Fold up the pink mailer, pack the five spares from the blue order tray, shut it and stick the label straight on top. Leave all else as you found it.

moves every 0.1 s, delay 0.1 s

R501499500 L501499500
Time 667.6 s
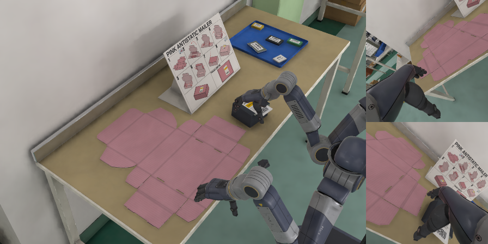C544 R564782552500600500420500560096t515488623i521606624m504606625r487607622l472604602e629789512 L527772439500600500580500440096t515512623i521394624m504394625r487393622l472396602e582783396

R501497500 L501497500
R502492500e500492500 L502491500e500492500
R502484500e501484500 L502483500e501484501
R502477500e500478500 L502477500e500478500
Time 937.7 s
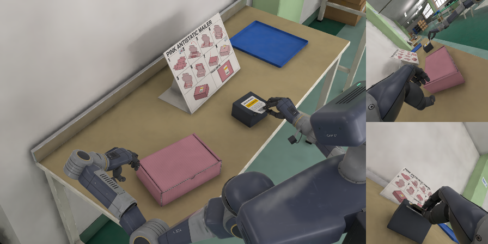C544 R585787569442553562464415539000t515541624i521551625m504553625r488547620l473549609e645773456 L453774472517597519434526430040t515480624i521426625m504425625r488425622l473423610e477754397

R505470495
R506467494
R504466492
R495468486e514500495
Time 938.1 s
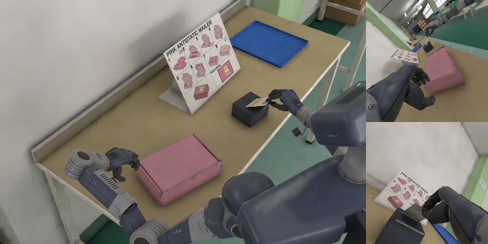C544 R587773567442553562464415539000t515541624i521551625m504553625r487547621l473549609e650773453 L453774472517597519434526430040t515480624i521426625m504425625r488425622l473423610e477754397

R483474479500501500500e511502492
R470486473500502500500e503505489
R461495469e496507488
R457500467500502500500e495506490
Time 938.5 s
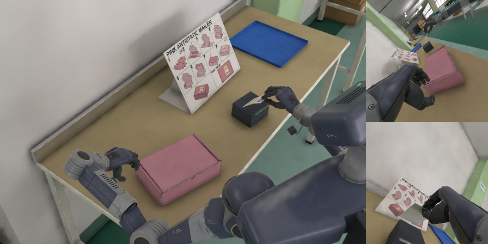C544 R575767556444553563465415540000t515541624i521551625m504553625r487547621l473549609e653775449 L453774472517597519434526430040t515480624i521426625m504425625r488425622l473423610e477754397

R456500467e502501498
R459499469501501500500e511492511
R462499471501502501500
R463502470
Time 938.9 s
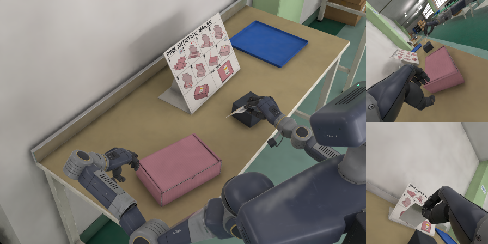C544 R557767543445553565466415540000t515541624i521551625m504553625r487547621l473549609e655773451 L453774472517597519434526430040t515480624i521426625m504425625r488425622l473423610e477754397

R458501467500501500500
R457500467500502499500
R457501467
R457501467500502500500
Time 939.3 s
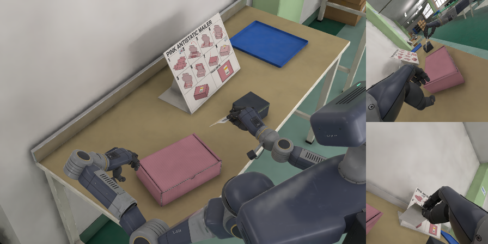C544 R539768528447553566466415541000t515541624i521551625m504553625r487547621l473549609e647773455 L453774472517597519434526430040t515480624i521426625m504425625r488425622l473423610e477754397

R458500468
R458500467500502500500
R458500467500502500500
R457500467500502500500e460491510
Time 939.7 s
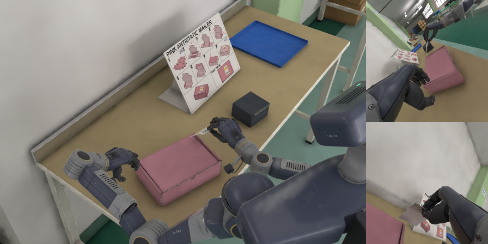C544 R520768514449553568468415542000t515541624i521551625m504553625r487547621l473549609e633772458 L453774472517597519434526430040t515480624i521426625m504425625r488425622l473423610e477754397

R457500468500502501500e458488509
R457500467e455487503
R458500467500502500500e454486498
R471499476
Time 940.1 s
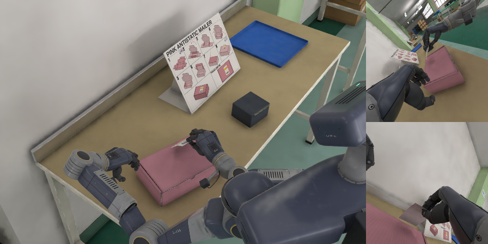C544 R499769498451553569470415544000t515541624i521551625m504553625r487547621l473549609e613766459 L453775472517597519434526430040t515480624i521426625m504425625r488425622l473423610e477754397

R489499489
hold
Rt503511496
hold
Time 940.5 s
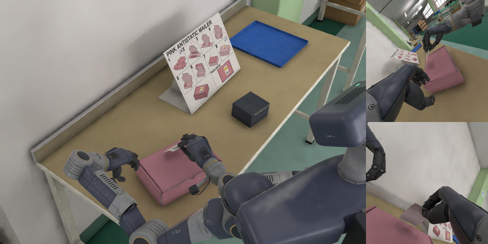C544 R498769497452553569470415544000t515541624i521551625m504553625r487547621l473549609e610766458 L453774472517597519434526430040t515480624i521426625m504425625r488425622l473423610e477754397

hold
R501505498499502501500 L514501516498501502500
R501511498498504502500 L529502534495501505500
R502513498 L536503543494502506500
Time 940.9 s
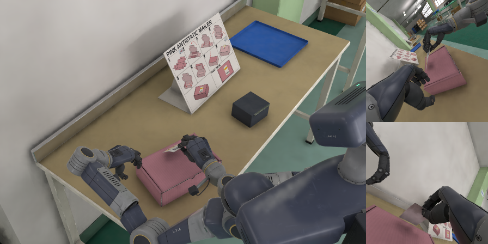C544 R498771497453554570472416546000t516541624i521551625m504553625r487547621l473549609e609766457 L458775479514598516432521429040t515480624i521426625m504425625r488425622l473423610e478755401

R503513498500502501500 L535503542494502506500
R505513494 L535504538495501506500
R506513491 L535505534496501505500
R506513491 L534506527496501504500e506497519
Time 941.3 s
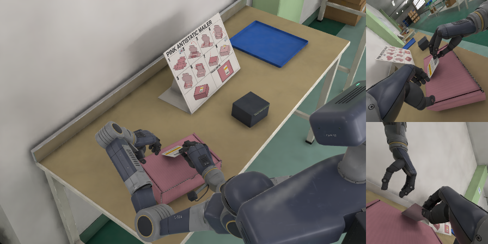C544 R499777495454553571473416547000t516541624i521551625m504553625r487547621l473549609e609767455 L473778496507600507429510430040t515480624i521426625m504425625r488425622l473423610e481753412

R506514492 L532507521497500504500e506499514
R505514493 L531508517498500504500e508502511
R504512494 L530509514498500503500
R503508496 L526512511498500502500
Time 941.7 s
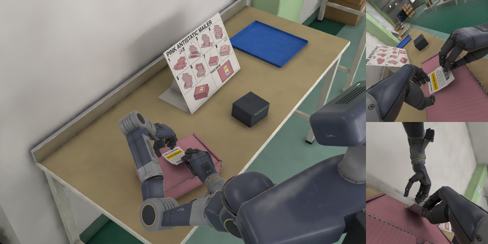C544 R501783492454553571473415546000t516541624i521551625m504553625r487547621l473549609e610769453 L486782505501600502429502430040t515480624i521426625m504425625r488425622l473423610e484753418

L521515507498500502500
L512517503
L505516499
L501514498
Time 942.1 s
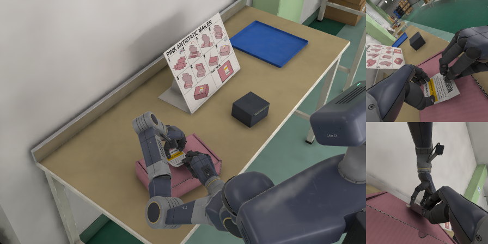C544 R501784492454553571473416546000t515541624i521551625m504553625r487547621l473549609e610769453 L491789507500600500429500430040t515480624i521426625m504425625r488425622l473423610e487756419

L500512498
R501499500 L500512498
hold
Lm500500501
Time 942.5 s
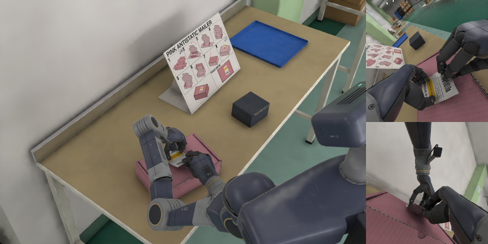C544 R501784492454553571473415546000t516541624i521552626m504553625r487547621l473549609e610769453 L491789507500600501429501430040t515481624i521427625m504426625r488425622l473423610e487756419

Li499499501
R500499500499500500500t502508498i499493498m500497499 Lt500500501i499498501
R500499500498500499500t501503499i500498499m500499499 L500511498
R500498500498500499500t500499500i500501500m500501500r500501500l500501500
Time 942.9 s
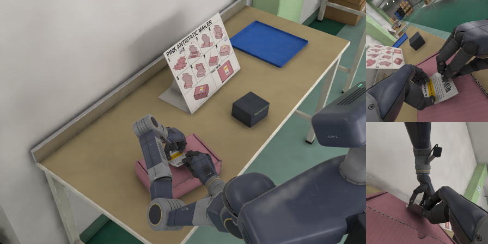C544 R501784492454555570473416548000t516540624i521552626m504553625r487547621l473549609e610769453 L491789507500600501429501430039t515480624i521427626m504426625r488425622l473423610e487757419

R500498501498500498500t500498500i500502500m500502500r500503500l500502500
R499497501497500498500t500497500i500503500m500504500r500504500l500504500 Lt501501500
R499497502497500498500t500496500i500505500m500505500r500505500l500505500 Li500497500m501500501
R499498501497500498500t500489500i500511500m500509500r500513500l500515500
